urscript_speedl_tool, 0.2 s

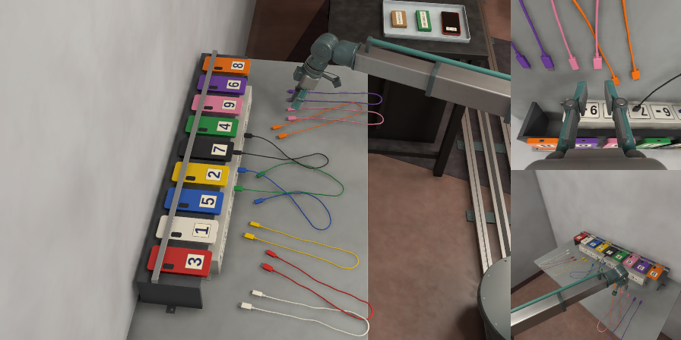R 132 1354 1499, -34 94 -1, 1 0 -100, 25. Base. Camera 1434, 0 75 66, 100 0 0

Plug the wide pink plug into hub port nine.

speedl(in_tool([-0.036, 0.001, 0.119, 0.01, 0.05, -0.03]), a=5)
rq_move(199)
set_base([0.000, 0.000, 0.00])
